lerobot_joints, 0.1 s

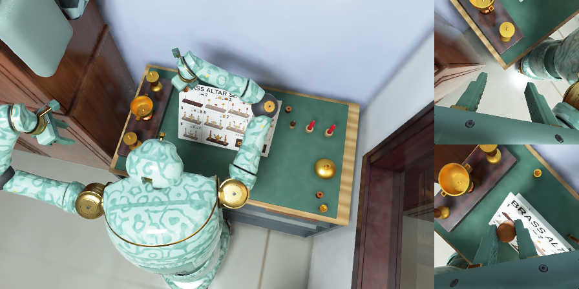R joints 127 29 -76 95 -119 119 -11, 550 -86 331, 22 19 -96, 65 -76 0, 25. L joints 143 73 -65 115 -111 157 -71, 342 311 410, 13 -29 -95, -92 -39 -1, 58. Torso joints 168. Base. Camera -115 -197 1444, 35 0 -94, -6 -100 -2
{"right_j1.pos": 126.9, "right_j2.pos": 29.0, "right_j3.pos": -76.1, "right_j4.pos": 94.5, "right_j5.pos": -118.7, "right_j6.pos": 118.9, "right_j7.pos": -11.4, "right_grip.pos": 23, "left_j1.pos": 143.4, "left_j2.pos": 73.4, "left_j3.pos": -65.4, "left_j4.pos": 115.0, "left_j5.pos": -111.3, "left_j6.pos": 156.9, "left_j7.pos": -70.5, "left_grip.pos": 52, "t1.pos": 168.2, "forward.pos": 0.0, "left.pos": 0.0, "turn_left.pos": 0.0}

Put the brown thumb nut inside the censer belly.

{"right_j1.pos": 124.6, "right_j2.pos": 21.7, "right_j3.pos": -76.5, "right_j4.pos": 91.9, "right_j5.pos": -120.1, "right_j6.pos": 115.8, "right_j7.pos": -7.1, "right_grip.pos": 0, "left_j1.pos": 143.3, "left_j2.pos": 73.4, "left_j3.pos": -65.4, "left_j4.pos": 115.0, "left_j5.pos": -111.2, "left_j6.pos": 156.8, "left_j7.pos": -70.5, "left_grip.pos": 52, "t1.pos": 168.2, "forward.pos": 0.0, "left.pos": 0.1, "turn_left.pos": 0.0}
